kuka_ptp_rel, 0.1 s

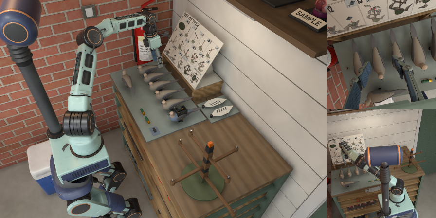R joints -64 50 -50 65 33 71 18, 554 376 187, 17 -1 -99, 2 -100 1, 63. Torso joints 327. Base. Camera 35 -785 1092, 30 63 -72, 90 -43 0

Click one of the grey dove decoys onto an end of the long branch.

PTP_REL {A1 -0.36, A2 2.26, A3 0.25, A4 -3.18, A5 0.65, A6 0.22, A7 2.51}
SET_torso({t1 -1.5})
